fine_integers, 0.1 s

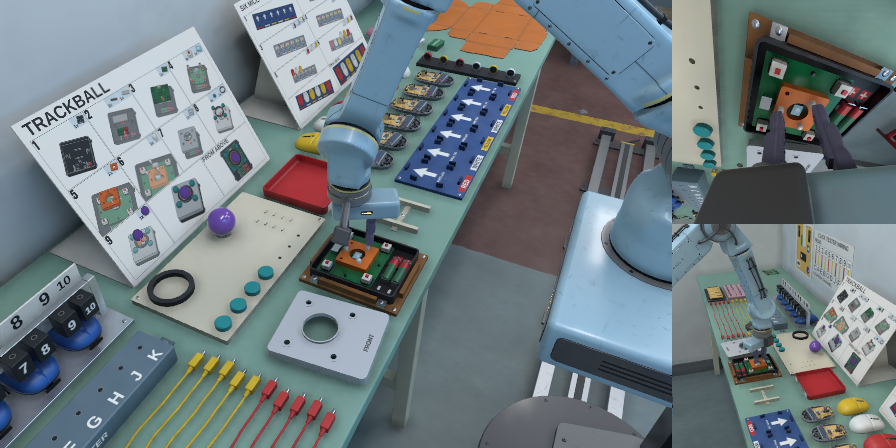R 509 118 57, 0 0 -100, -86 -51 0, 29. Camera 218 754 680, 34 -68 -65, -90 -44 0
50923,11777,5715,27263,-15584,12,2879

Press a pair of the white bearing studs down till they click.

50928,11765,5695,27253,-15579,16,2879
